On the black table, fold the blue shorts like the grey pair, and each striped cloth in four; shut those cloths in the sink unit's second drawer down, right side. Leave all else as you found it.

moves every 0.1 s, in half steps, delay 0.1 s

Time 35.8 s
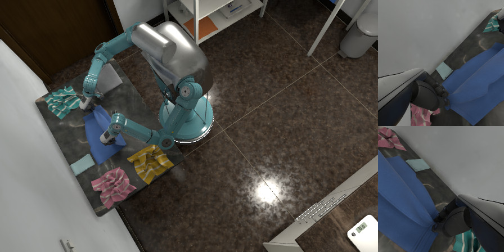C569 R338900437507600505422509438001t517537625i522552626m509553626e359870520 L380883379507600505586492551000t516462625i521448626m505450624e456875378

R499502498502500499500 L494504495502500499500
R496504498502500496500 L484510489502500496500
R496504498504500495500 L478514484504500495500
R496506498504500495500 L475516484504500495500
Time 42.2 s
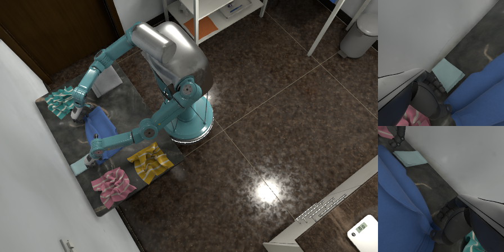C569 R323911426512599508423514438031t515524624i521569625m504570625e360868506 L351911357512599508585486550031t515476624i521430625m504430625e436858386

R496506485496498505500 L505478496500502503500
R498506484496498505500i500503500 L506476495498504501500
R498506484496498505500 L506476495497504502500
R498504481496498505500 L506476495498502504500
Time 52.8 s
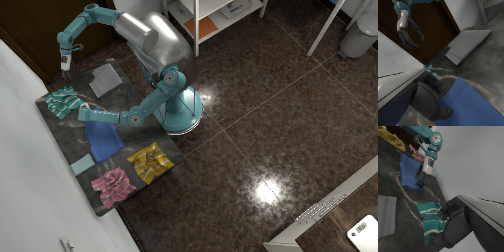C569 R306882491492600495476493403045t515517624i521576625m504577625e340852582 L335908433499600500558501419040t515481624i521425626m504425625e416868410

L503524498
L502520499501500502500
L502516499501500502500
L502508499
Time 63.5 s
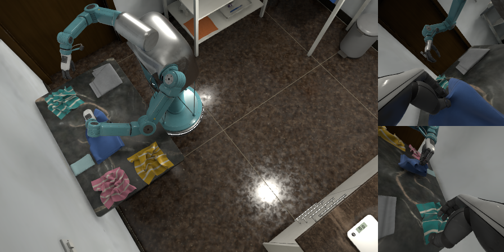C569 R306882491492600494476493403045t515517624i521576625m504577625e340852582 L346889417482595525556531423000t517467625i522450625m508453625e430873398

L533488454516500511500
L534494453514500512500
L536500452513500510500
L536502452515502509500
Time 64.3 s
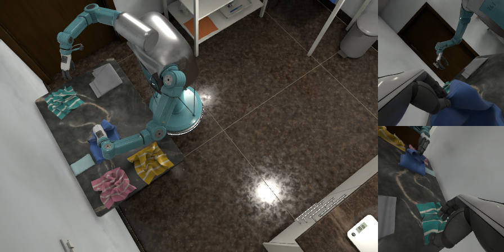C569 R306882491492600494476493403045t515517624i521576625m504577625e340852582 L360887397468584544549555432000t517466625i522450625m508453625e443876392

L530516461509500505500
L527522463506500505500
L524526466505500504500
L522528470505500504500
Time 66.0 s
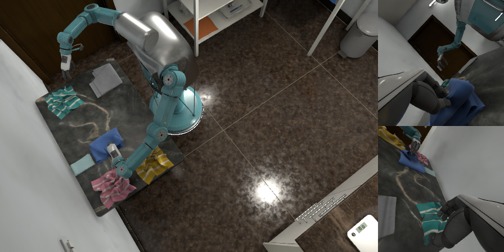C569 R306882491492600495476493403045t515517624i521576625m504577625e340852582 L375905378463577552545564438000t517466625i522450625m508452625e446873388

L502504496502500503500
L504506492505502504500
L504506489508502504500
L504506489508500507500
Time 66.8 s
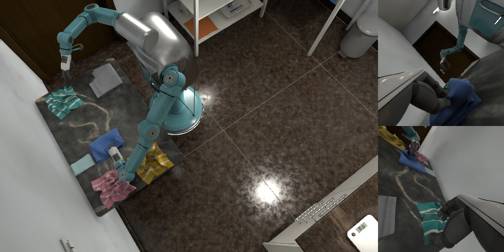C569 R306882491492600495476493403045t515517624i521576625m504577625e340852582 L376906376459572557542570442000t517466625i522450625m508452625e436861386

hold
hold
hold
hold
L502496496t502463483i496526486e510512500
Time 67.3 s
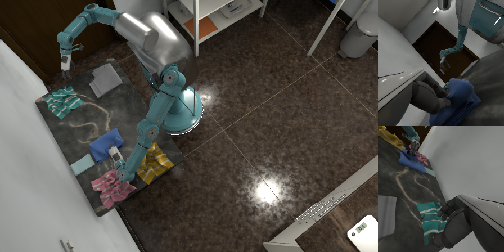C569 R306882491492600495476493403045t515517624i521576625m504577625e340852582 L376906376460572557542570442000t517466625i522450625m508452625e435859386

L504494492t500479493i498510496m497499499e523524500
L502492493496498498500t498512502i501477504m498477504e533536500
L499492498495500496500t498535501i500455501m498453502e537538502
L500490503494500495500t499542499i499456499m498452499e533530500
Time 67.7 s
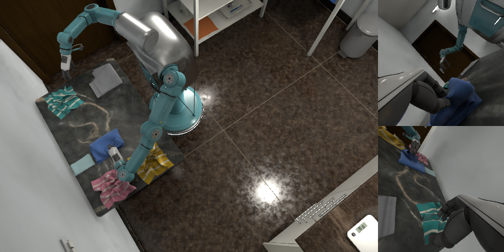C569 R306882491492600494476493403045t515517624i521576625m504577625e340852582 L376905375460573555543568440012t516468625i522441628m506441627e439864386

L500494503492500493500t499533498i499472497m498469497e527524499
L498490501491500495500t500514497i499486497
L498492501491500495500i500494499
L498492504489500493500i500497499m500499500
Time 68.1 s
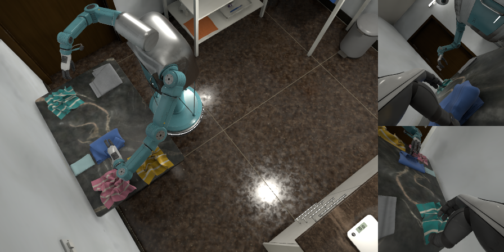C569 R306882491492600494476493403045t515517624i521576625m504577625e340852582 L376903375464578550545562436089t515506624i521402626m504401625e445869386

L498492504488500491500
L498490504488500491500
L498492504488500491500t500500501
L496492505488498491500
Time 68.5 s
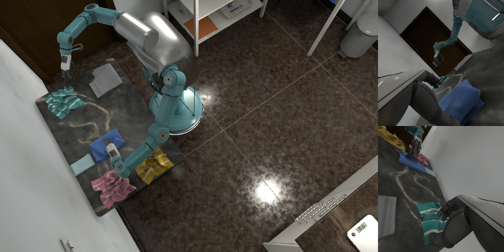C569 R306882491492600495476493403045t515517624i521576625m504577625e340852582 L376902376469585543549553431090t515506624i521401625m504401625e448871385

L496490505488498491500
L496492505487500490500t500499500
L496494505487500490500
L496494505488500491500
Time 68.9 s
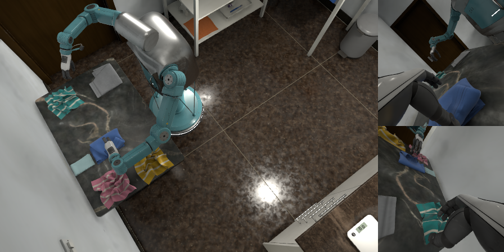C569 R306882491492600495476493403045t515517624i521576625m504577625e340852582 L375900376475591534553542426090t515506625i521401625m504401625e450871385

L498494504489500493500
L498494504489500493500
L496496505489500493500
L496496505489500493500
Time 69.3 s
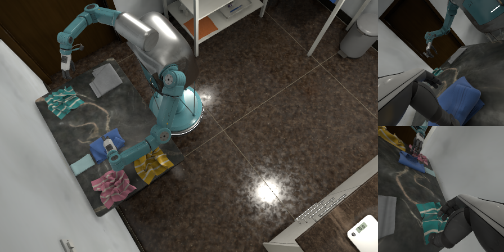C569 R306882491492600495476493403045t515517624i521576625m504577625e340852582 L375899377481594527555533423090t515505624i521401625m504401625e451870384

L496496505492500493500
L498498504492500493500
L498498504494500495500
L498498504494500495500
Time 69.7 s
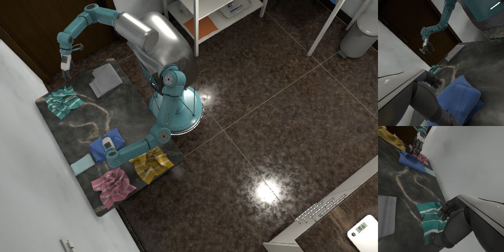C569 R306882491492600495476493403045t515517624i521576625m504577625e340852582 L375899378485597520557525422090t515505624i521401625m504401625e451870384

L498498504494500495500
hold
hold
L500502510495502496500
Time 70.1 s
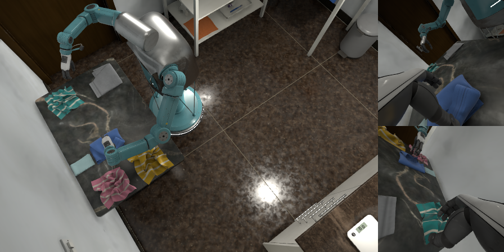C569 R306882491492600495476493403045t515517624i521576625m504577625e340852582 L374898378488598517557521421090t515505624i521401625m504401625e451869384

L499504521488502491500
L498506524484500489500
L500508520483500488500
L501508517483500488500
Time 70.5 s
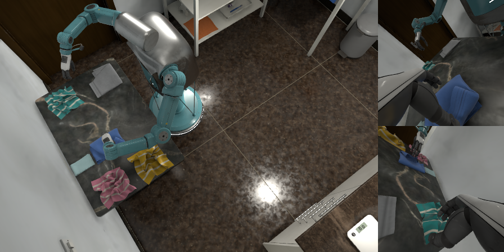C569 R306882491492600495476493403045t515517624i521576625m504577625e340852582 L375899382494600508558510419090t515505624i521401625m504401625e451870384

L501510517483500488500
L501514517482500486500
L501516512479500486500
L502522506483500488500
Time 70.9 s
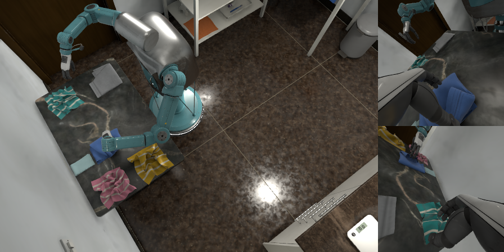C569 R306882491492600495476493403045t515517624i521576625m504577625e340852582 L375902385504600494558493419090t515505624i521401625m504401625e450870384

L506528501487500490500
L509528495489500493500
L511522491491500495500
L515514483
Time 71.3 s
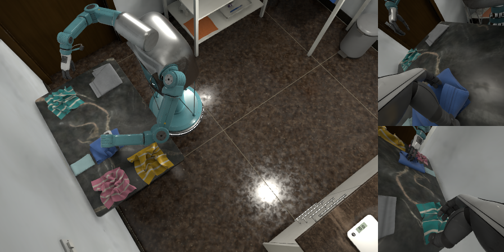C569 R306882491492600495476493403045t515517624i521576625m504577625e340852582 L377907384511598484557481420090t515505624i521401625m504401625e450870385

L519506472
L523502467
L526500465
L524500466
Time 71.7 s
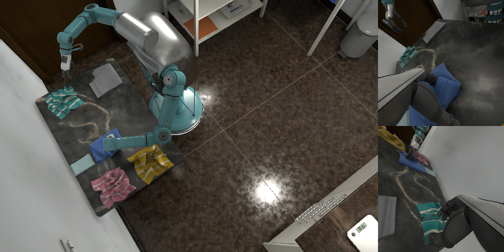C569 R306882491492600494476493403045t515517624i521576625m504577625e340852582 L381909379512598483557479420090t515505624i521401625m504401625e452870383

L524500466
L523500467
L522498470
L521498471
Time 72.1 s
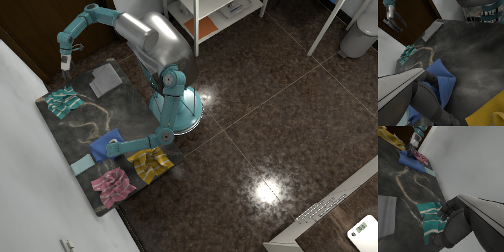C569 R306882491492600494476493403045t515517624i521576625m504577625e340852582 L386909371512598483557479420090t515505624i521401625m504401625e456869382

L521500471
L519500472
L518500474
L516500475
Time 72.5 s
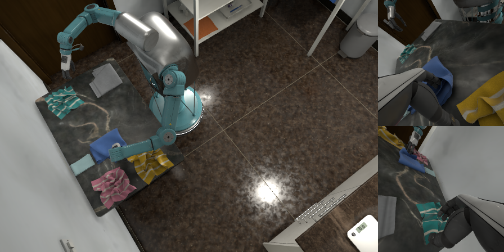C569 R306882491492600495476493403045t515517624i521576625m504577625e340852582 L391909365512598483557479420090t515505624i521401625m504401625e459867380

L514500476
L514502479
L512502480
L512502480
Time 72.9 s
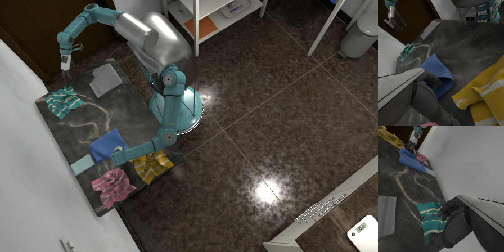C569 R306882491492600495476493403045t515517624i521576625m504577625e340852582 L394909360512598483557479420090t515505624i521401625m504401625e460866379

L511502481
L511502484
L509502485
L507500489
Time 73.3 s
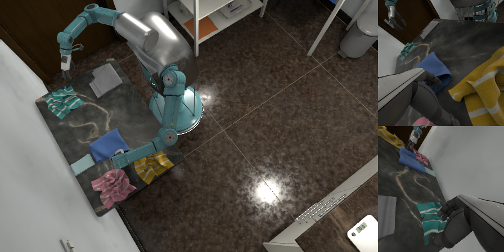C569 R306882491492600495476493403045t515517624i521576625m504577625e340852582 L396909356512598483557479420090t515505624i521401625m504401625e461865379

hold
hold
hold
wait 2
L507496487502500499500
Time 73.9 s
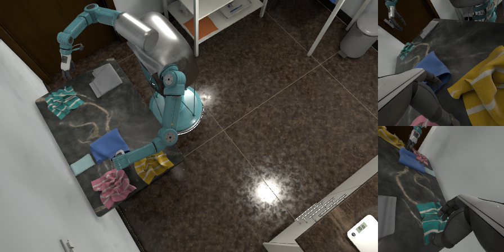C569 R306882491492600495476493403045t515517624i521576625m504577625e340852582 L397909355512598483557479420090t515505624i521401625m504401625e461865378

L513490475
L511478479505500504500
L503466490509500505500
L494456499512500509500
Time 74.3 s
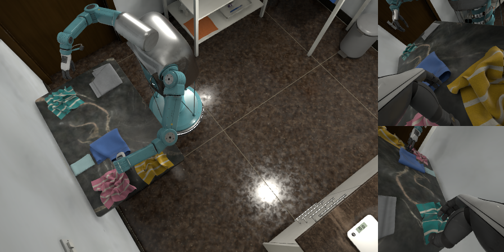C569 R306882491492600495476493403045t515517624i521576625m504577625e340852582 L399906352510598486557482420090t515505624i521401625m504401625e461863377

L488452507514500512500
L482460516515500509500
L476472524512500509500
L474482528509500505500e493498501
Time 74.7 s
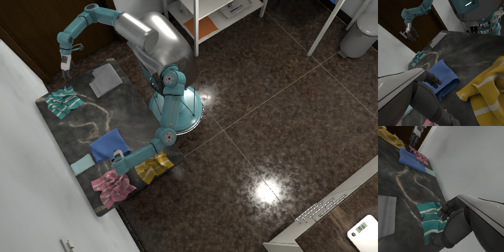C569 R306882491492600495476493403045t515517624i521576625m504577625e340852582 L395897354504600496558494419090t515505624i521401625m504401625e459860377

L477488528508500504500
L485494517505500504500
hold
hold
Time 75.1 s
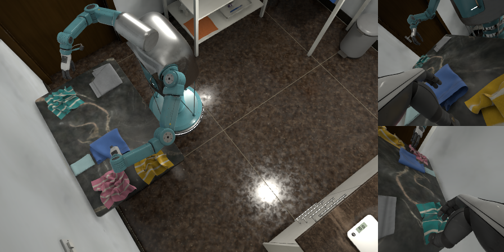C569 R306882491492600495476493403045t515517624i521576625m504577625e340852582 L391895359500600500558500418090t515505624i521401625m504401625e457860377

hold
L498500504500492500500t500495500i500506500m500505500
L495500509500484500500
L493500511500482500500i500506500
L492500509500480500500i500501500m501500500
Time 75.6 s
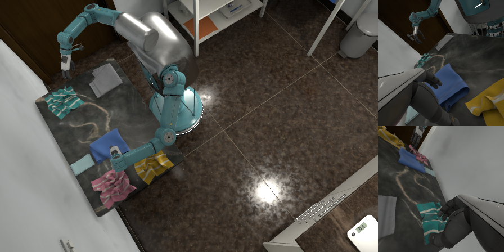C569 R306882491492600495476493403045t515517624i521576625m504577625e340852582 L391895360500600500562500422082t515502625i521406625m504404625e459862377

L492502509500480500500t500492501i500506501m500503500
L492502509498478501500t500498500i500501500m500502500
L491502512498476501500t500495501i500504501
L491502512500474500500t500487500i500508500m500504500
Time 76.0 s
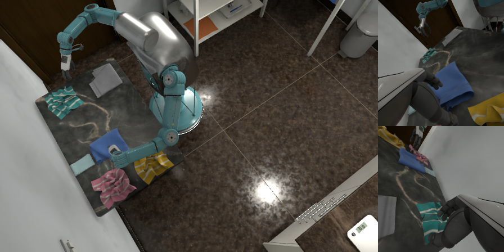C569 R306882491492600495476493403045t515517624i521576625m504577625e340852582 L389895362500600500574500432073t515497625i521410626m504407625e463864378

L490502510500472500500t500499500i500501500m500501500
L490502513501470502500t500494500i500503500m500503500
L490502513501468502500t500509499i500493500m500499500
L490504513500466500500
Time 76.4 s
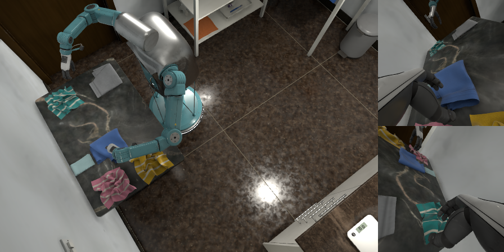C569 R306882491492600495476493403045t515517624i521576625m504577625e340852582 L387895365500600500586500449065t515491625i521413626m504409625e467867379

L491506512500466500500
L491506512500466500500
L492504509498464501500
L492506509498464501500
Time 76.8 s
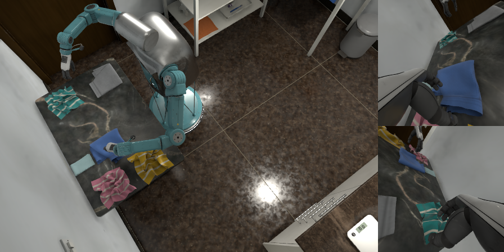C569 R306882491492600495476493403045t515517624i521576625m504577625e340852582 L385896367500600500596500473075t515498624i521408626m504408625e471869380

L495508509501466502500
L493508508501466502500
L495508506500468500500
L495512506500470500500
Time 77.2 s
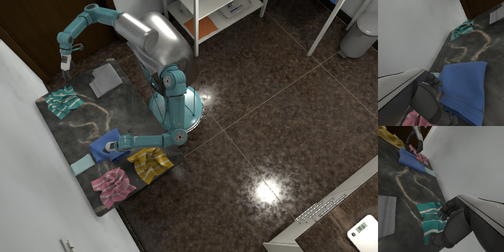C569 R306882491492600495476493403045t515517624i521576625m504577625e340852582 L383898369499600500600501499075t515498624i521408626m504408625e474872381

L495516506498472501500
L496516505500472503500
L498518504501474502500
L500520503500478500500
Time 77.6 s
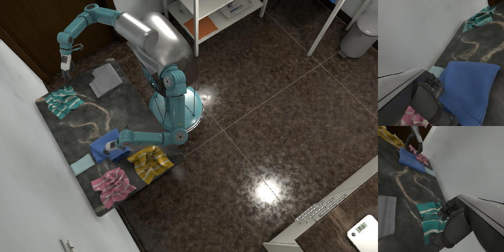C569 R306882491492600495476493403045t515517624i521576625m504577625e340852582 L382901370499600499598502521075t515498624i521408626m504408625e475875383

L500524503500482500500
L500528500498486501500
L500540500
L500546500
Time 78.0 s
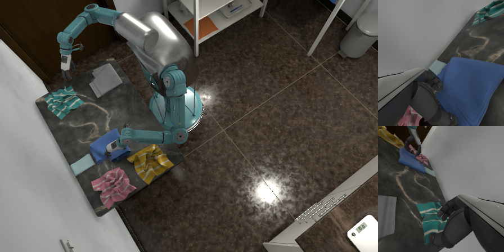C569 R306882491492600495476493403045t515517624i521576625m504577625e340852582 L382906371498600499594502535075t515498624i521408626m504408625e475878386

L500532500
hold
hold
hold
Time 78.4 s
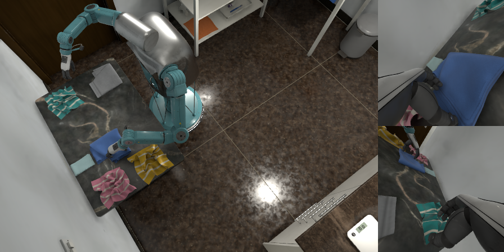C569 R306882491492600495476493403045t515517624i521576625m504577625e340852582 L382912371498600499593502535075t515498624i521408626m504408625e476880387

hold
L500502500
L500506500
L500510500502500499500
L500510500
L500508500
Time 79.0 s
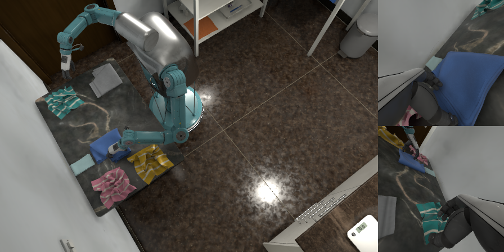C569 R306882491492600495476493403045t515517624i521576625m504577625e340852582 L382914371498600499594502535075t515498624i521408626m504408625e476880388

L501508502
L500510500
L500510500
L500510500i500500499
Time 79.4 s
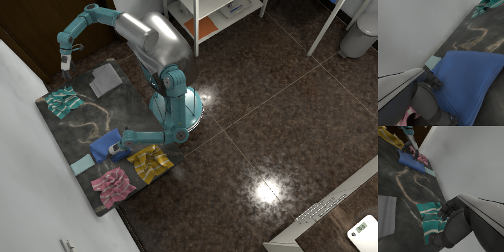C569 R306882491492600494476493403045t515517624i521576625m504577625e340852582 L382915371498600499594502535076t515499624i521408626m504408625e476881388

L500500500
Lt500499500
Li501501500
hold
hold
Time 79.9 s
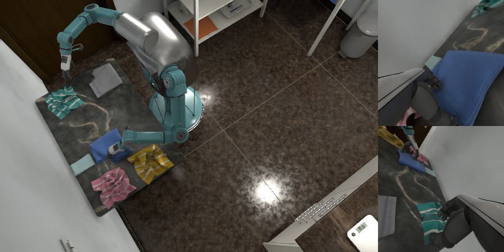C569 R306882491492600495476493403045t515517624i521576625m504577625e340852582 L382915371498600499594502535075t515498624i521408625m504408625e476881388

hold
L500498500
L500478500i500501500
L500456500
L498442501500502500500
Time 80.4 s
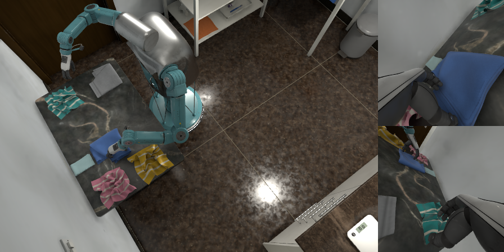C569 R306882491492600495476493403045t515517624i521576625m504577625e340852582 L382912371499600499594502535075t515498624i522409625m504408625e476880388

L495436506500506500500i499500500
L486430524500512500500
L473428544500518500500i500499500
L461442558500520500500
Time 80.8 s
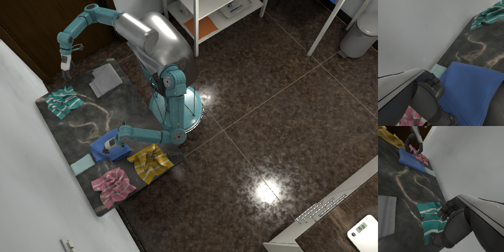C569 R306882491492600495476493403045t515517624i521576625m504577625e340852582 L380898374498600499596502529075t515498624i521409625m504408625e473876384

L456458564500520500500
L454472568500520500500
L452480568500520500500
L452486565502518499500
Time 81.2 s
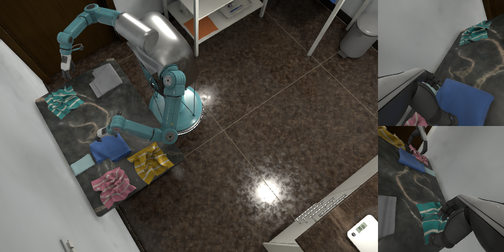C569 R306882491492600495476493403045t515517624i521576625m504577625e340852582 L371889389498600499599502514075t515498624i521408625m504408625e461875384

L454492561503516500500
L459494555501514502500
L466496547500512500500
L479500529
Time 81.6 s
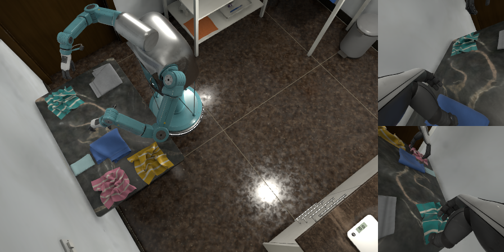C569 R306882491492600495476493403045t515517624i521576625m504577625e340852582 L361887401499600500600501503075t515498624i521408625m504408625e449875388

L492500509
hold
hold
B500499500
B499493500
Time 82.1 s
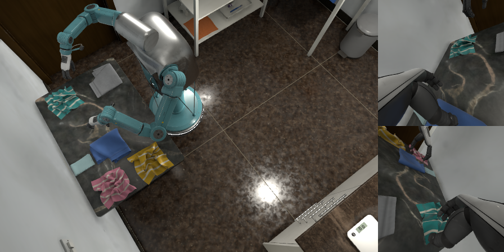C569 R306882491492600495476493403045t515517624i521576625m504577625e340852582 L359887404499600500600501501075t515498624i521408625m504408625e445874389

B498481500
B498467500
B497455500
B496447500
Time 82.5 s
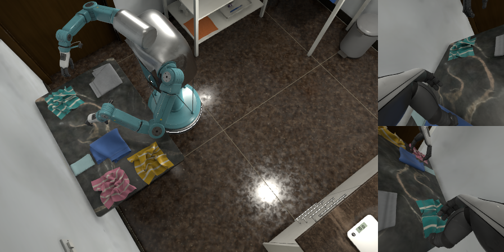C569 R302882497492600495476493403045t515517624i521576625m504577625e336852588 L356887410498600500600502501075t515498624i521408625m504408625e441874396

B495442501
B495441501
B495443500
B496448500
